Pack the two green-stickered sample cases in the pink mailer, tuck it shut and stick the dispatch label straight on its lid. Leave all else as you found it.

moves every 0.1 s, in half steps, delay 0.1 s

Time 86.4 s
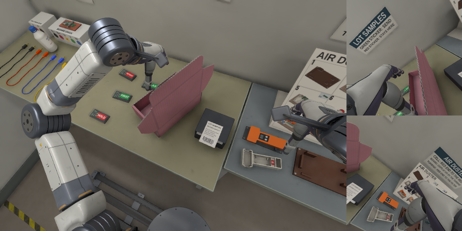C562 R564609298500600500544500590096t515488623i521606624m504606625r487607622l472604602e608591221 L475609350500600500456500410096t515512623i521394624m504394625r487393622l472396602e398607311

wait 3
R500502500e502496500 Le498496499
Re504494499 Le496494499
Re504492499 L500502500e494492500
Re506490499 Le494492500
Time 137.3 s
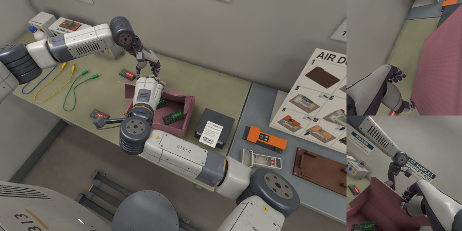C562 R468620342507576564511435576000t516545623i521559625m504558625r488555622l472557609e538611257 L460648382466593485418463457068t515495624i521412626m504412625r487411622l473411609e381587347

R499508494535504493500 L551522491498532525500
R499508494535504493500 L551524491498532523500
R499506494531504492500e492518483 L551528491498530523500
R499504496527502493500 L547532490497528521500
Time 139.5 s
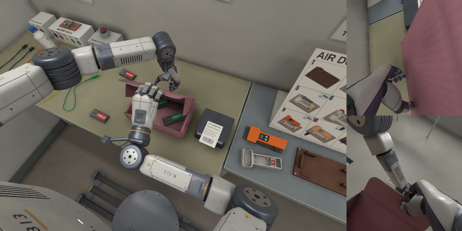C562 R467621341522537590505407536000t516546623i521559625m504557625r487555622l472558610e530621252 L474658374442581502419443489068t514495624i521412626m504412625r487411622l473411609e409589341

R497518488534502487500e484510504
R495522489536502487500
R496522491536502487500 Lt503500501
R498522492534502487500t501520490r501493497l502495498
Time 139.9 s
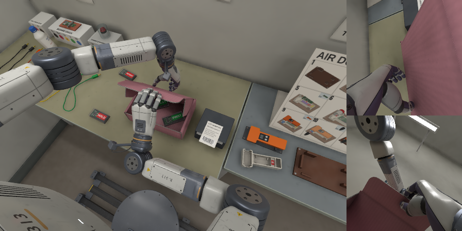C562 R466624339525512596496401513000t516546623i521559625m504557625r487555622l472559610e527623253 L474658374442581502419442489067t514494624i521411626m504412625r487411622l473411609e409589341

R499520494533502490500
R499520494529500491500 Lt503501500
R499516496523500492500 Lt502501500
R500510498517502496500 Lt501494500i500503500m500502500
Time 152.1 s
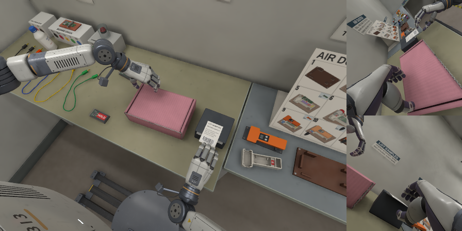C562 R513665302540547578522412542035t515522624i521572625m504572625r488573621l472574609e545618214 L457652369503599513402501521068t515495624i521412625m504412625r487412622l473411609e357592341

R515500529t500505500i500495500m500495500r500496500l500495500 Lt500489500i500512500m500512500r500512500l499510499
R516502531t500504500i500495500m500495500r500496500l500495500 Lt500490500i500513500m500513500r500512500l499509499
R515500529t500504500i500495500m500495500r500496500l500495500 Lt500490500i500512500m500513500r500512500l500512500
R514500523t500504500i500495500m500495500r500496500l500495500 Lt500490500i500506500m500506500r500507500l500507500
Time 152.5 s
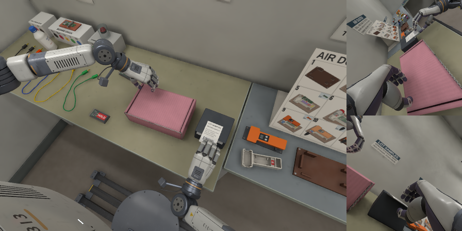C562 R516665308540547579521411541022t515528624i521565625m504565625r488567621l472567609e545618217 L457652369503599513402501521035t515480625i521430626m504430626r487429622l472426609e357592341

R507500513t500504500i500495500m500495500r500496500l500495500 Lt500497499i500503499r500505500l500506500
Rt500504500i500495500m500495500r500496500l500495500 Lt500496499i500505499m500503499l500503500
Rt500504500i500495500m500495500r500496500l500495500 Lt500496500i500502500m500503500
R500500500t500504500i500494500m500495500r500496500l501495500 Lt500497500
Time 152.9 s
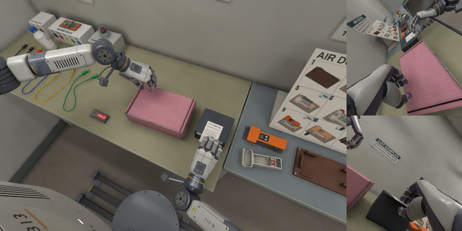C562 R518665310540547579521412541011t516533624i521559626m504559625r488562621l472561609e545618217 L457652369503599513402501521022t515473624i521437625m504435625r487435622l473433609e357592341

Rt499504500i500494500m500495500r500496500l501495500 Lt500501500i500499500
Rt499505500i500494500m500495500r500496500l500495500 Lt500497499i500502499m500502499
Rt500505500i500500499m500500499r500496500l500496500 Lt500499500i499500500m501500500
R500502500t500505500m500501499r500496500l500497500 Li500499501
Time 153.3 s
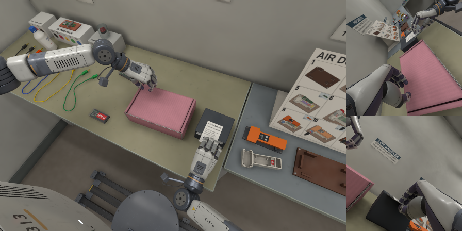C562 R518665310540546579521411541003t515537625i521554626m504555626r488557621l472555609e545618217 L457652369503599513402501521018t515471624i521438625m504437625r487436622l473434609e357592341

Rt501503499i500495499m500497499r500490500l500494500 Lt500500501i500499501
R500500500t501506498i500490498m500494499
R500492498t501509496i499488496m500493498r500496499 Lm499500500
R499484496t501511496i499490496r500497499
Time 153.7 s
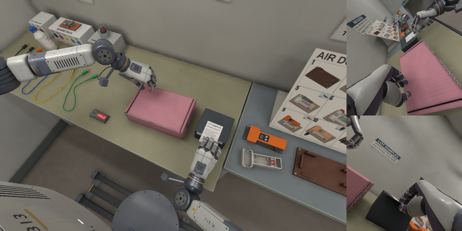C562 R518664310541546579521411541000t515539625i521553626m504554626r487551623l472549609e545618217 L457652369503599513402501521018t515470625i521437626m505437626r487436622l473434609e357592341

R497474495t501511496i499491497
R493464489r500498499e515484494
R492454485r500498499e519480493
R492446483
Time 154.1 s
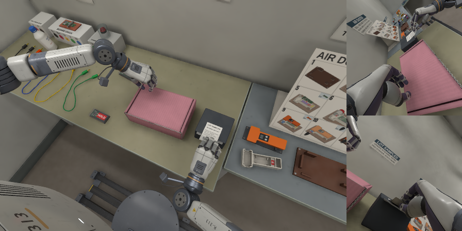C562 R517658309540547579521412542000t515541624i521551626m504552625r487549621l472548609e548615216 L457652369503599513402501521018t515470625i521437626m504437625r487436622l473434609e357592341

R488442484
R479440489500498500500
R460454514500496500500
R442470541502496500500e480524542
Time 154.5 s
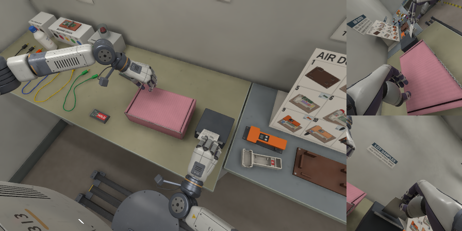C562 R513646306540547579521412542000t515541624i521551626m504552625r487548621l472548609e550612214 L457652369503599513402501521018t515470625i521437626m504437625r487436622l473434609e357592341

R431486561e464540563
R431496569500498500500e457542566
R430500573500496500500e451542568
R431500573e449536568
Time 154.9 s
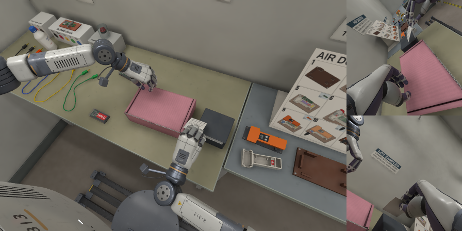C562 R499644319538547580520412542000t515541624i521551626m504552625r487548621l472548609e541621228 L457652369503599513402501521018t515470625i521437626m504437625r487436622l473434609e357592341

R431500571500496500500e447532567
R429500569t500509497e442526566
R429500571e440522564
R431500571500498500500e437518563
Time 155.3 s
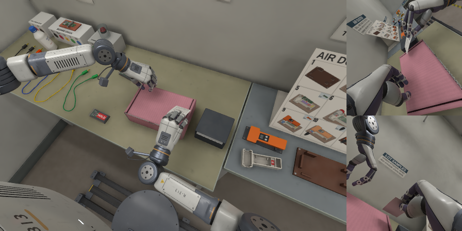C562 R484644334537546581519411542000t515540624i521551626m504552625r487548621l472548609e529627242 L457652369503599513402501521018t515470625i521437626m504437625r487436622l473434609e357592341

R434500568500496500500e440514558
R441500560500496500500e445508553
R457500544
R472500528
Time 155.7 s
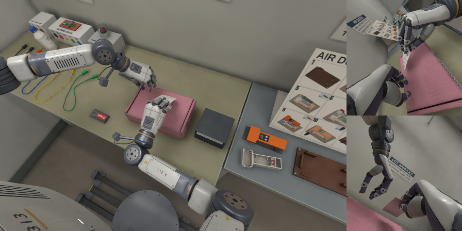C562 R471644348535546581518411542000t515540624i521551626m504552625r487548621l472548609e517629253 L457652369503599513402501521018t515470625i521437626m504437625r487436622l473434609e357592341

R486500512
L500500500
hold
hold
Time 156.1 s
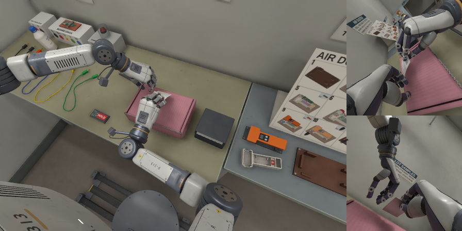C562 R469644350535546581518411543000t515540624i521551626m504552625r487548621l472548609e516629254 L457652369503599513402501521018t515470625i521437626m504437625r487436622l473434609e357592341

R500510500500498500500
R500520502
R500528500
R500532498 L502500500
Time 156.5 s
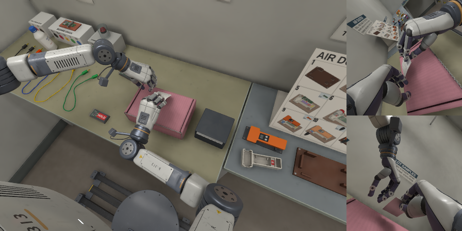C562 R469646350534546582518411543000t515540624i521551626m504552625r487548621l472548609e515630253 L457652369503599513402501521018t515470625i521437626m504437625r487436622l473434609e357592341

R496532491 L509502496
R494530485 L520504491e514498505
R494530483 L537508483502500500500
R494530485 L550512477
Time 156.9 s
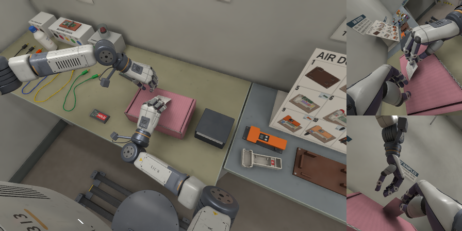C562 R468653348534546582518411543000t515540624i521551626m504552625r487548621l472548609e513631251 L459652368503599513402501521018t515470625i521437626m504437625r487436622l473434609e360592342

R495526489 L555516474
R496522491 L554514476
R497514495e499500502 L542510479
L527506485500500502500
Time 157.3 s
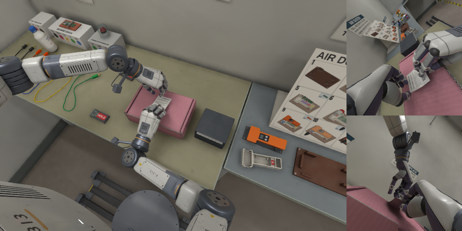C562 R467658346535546582518411543000t515540624i521551626m504552625r487548621l472548609e511633251 L471655362503599513402501521018t515470625i521437626m504437625r487436622l473434609e369595342

L513504495
L506502499
hold
hold
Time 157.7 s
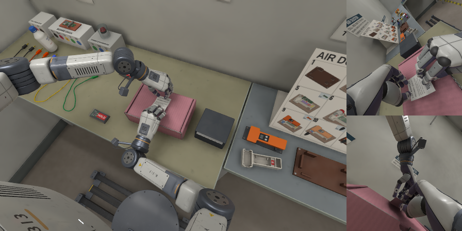C562 R467658346534546582518411543000t515540624i521551626m504552625r487548621l472548609e511632251 L473656361502599514402500521018t515470625i521437626m504437625r487436622l473434609e371596343

Rt500507498i499494498m500497499
Rt500502499i500498499m500499499 L500504500
Rt500499500i500501500m500501500r500501500l500501500 L500508500
Rt500497500i500505501m500504500r500504500l500504500 L500510500
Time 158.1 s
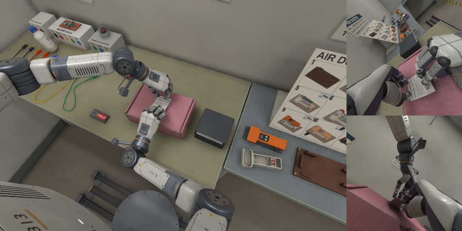C562 R467658346534546582518411543000t515540624i521552626m503553625r487548621l472549609e511632251 L473657361503599514402500521018t515470625i521437626m504437625r487436622l473434609e371596343

Rt500495500i500507501m500506500r500506500l500505500 L500510500
Rt500488500i500512499m500510500r500514501l499515501 L500512500
Rt500488500i500509499l500512500 L500516500
Rt500489500i500506499l500508500 L500518500
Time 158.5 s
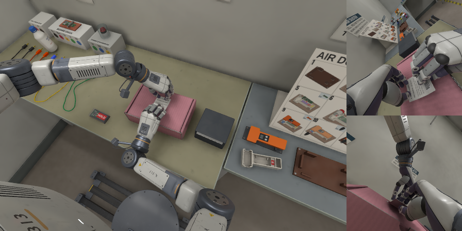C562 R467658346534546582518411543017t515530624i521562625m504562625r487560622l471561610e511632251 L473659361503599514402500521018t515470625i521437626m504437625r487436622l473434609e371597342

Rt500493500r500503500l501505499 L500518500
L500516500
Ri500499500r500501500
Rt500499501 Li500499500
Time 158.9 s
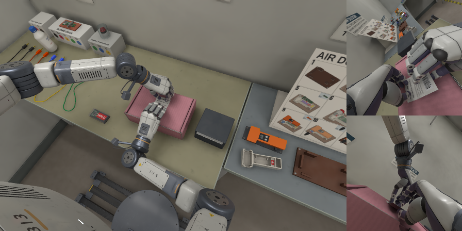C562 R467658346535546582518411543024t515525624i521564625m504564625r487563622l472566609e511632251 L474661361503599514402500521017t515470625i521438625m504437625r487436622l473434609e372598341

L498508500500500500500i500498500
Rt500500501
Rt500501500 L498498500
Rt500501500 L498490499
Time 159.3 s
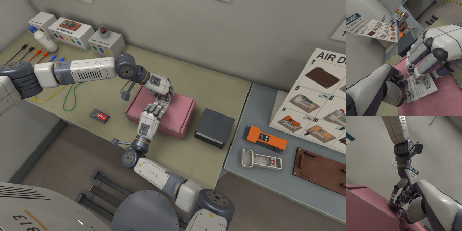C562 R467658346534546582518411543023t515526624i521563625m504564625r487564622l472566609e511632251 L473661361503599514402500521018t515470625i521437625m504437625r487436622l473434609e371598341

Rt500501500 L494484485
Rt500501500 L489484472e480488503
Rt500501500 L486498470
Rt500502500 L491510480
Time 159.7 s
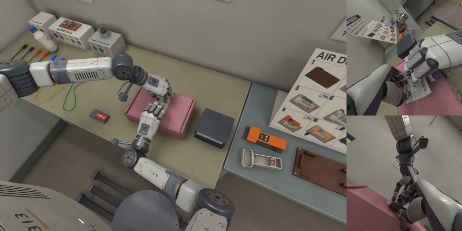C562 R467658346534546582518411543022t515526624i521563625m504564625r487564622l472566609e511632251 L472659357503599514402500521018t515470625i521436625m504437625r487436622l473434609e368597342

L496520491498500500500
L500518498
Rt500502500 L500512500
Rt500502500
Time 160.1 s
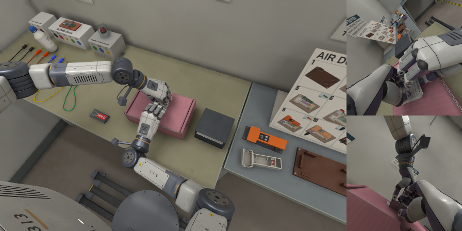C562 R467658346534546582518411543021t515527625i521563625m504564625r487564622l472566609e511632251 L471662355503599513402501521018t515470625i521437625m504437625r487436622l473434609e368598341

hold
Rt500503499
R499500496 Li501499501
R498500492
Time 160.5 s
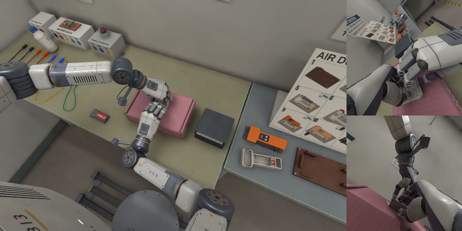C562 R467658346534546582518411543021t515527625i521563625m504564625r487564622l472566609e511632251 L471662355504599513402501521018t515470625i521437625m504437625r487436622l473434609e368598341

R495500489
R493498487
R491498480
R487498474 Li500497501
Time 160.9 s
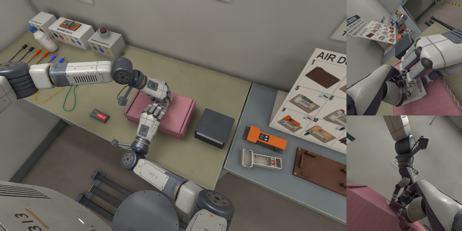C562 R466659344535546582518411543021t516527625i521563625m504564625r487564622l472566609e511633250 L471662355504599513402501521017t515470625i522439625m504437625r487436622l473434609e368598341

R486496470t499504499
R491496471 Li500496501
R494496477t500501500
R498496482
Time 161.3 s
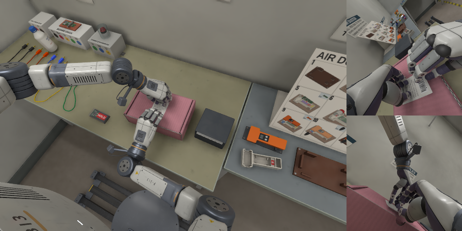C562 R464658338534546582518411543017t515531624i521563625m504564625r487564622l472566609e512634247 L471662355504599513402501521017t515470625i521438625m504437625r487436622l473434609e368598341

R500496490
Rt500499500
Li500496501
Li500495501
hold
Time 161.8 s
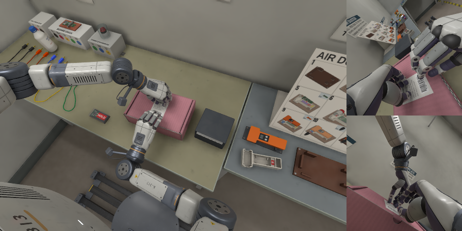C562 R464657336534546582518411543018t515530624i521563625m504564625r487564622l472566609e512634246 L471662355504599513402501521017t515470625i521438625m504437625r487436622l473434609e368598341

hold
R501502504
Li500495501
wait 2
R504496493t500488500i500513500m500512500r500511500l500512500 L500500502i500494501
R512490481t500479500i500521500m501516500r500518500l500518501 L500492500
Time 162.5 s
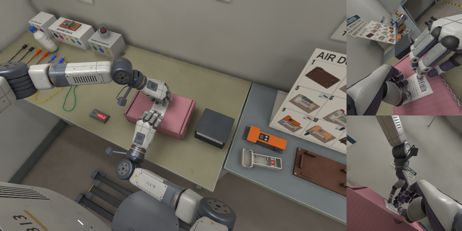C562 R464657336534546582518411543023t515528624i521565626m503566625r487566622l472568609e512634245 L471661355503599513402500521018t515470625i521436625m504437625r487436622l473434609e368598341

R524480465i500519500m501516500e538490480 L496486491
R538470453t500489500m500511500r500512500l501508500 L491484482502498500500i500502500
R556462451l500504499 L491496482i500504500
R567462455 L495512487i500504499
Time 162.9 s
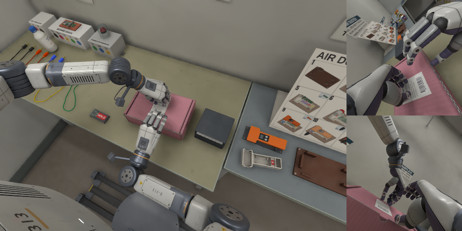C562 R471651327534547582518412543059t515509624i521584626m504583625r487584622l473585610e522632239 L470659353503599514402500520019t515470625i521434626m504437625r487436622l473434609e365597341

R573464461e572466459 L499518496
R566468467l500501500e566464465 L500518502
R548478476 L500510502i500501500
R529486485500500500500
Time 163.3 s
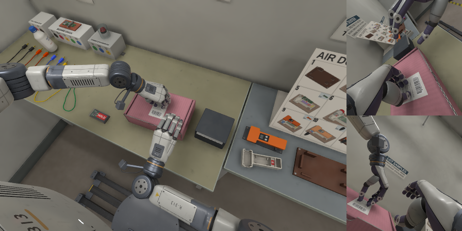C562 R484644320534547582518412543060t515509624i521584626m504584625r487585622l472587609e535625232 L470662352503599514402500520018t515470625i521437625m504437625r487436622l473434609e366598340

R515494494 L498496499
L497486497
R500500500 L491482482
L485486465
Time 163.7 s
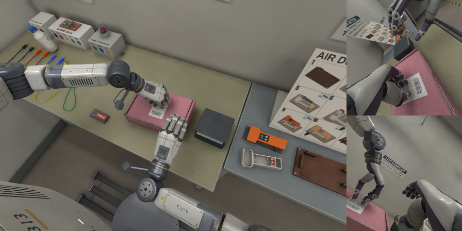C562 R486644319534547582518412543060t515509624i521584626m504584625r487585622l472587609e537624230 L469660351503599514402500520018t515470625i521437625m504437625r487436622l473434609e364598340

L484500461
L489512472
L495520487
L499520496
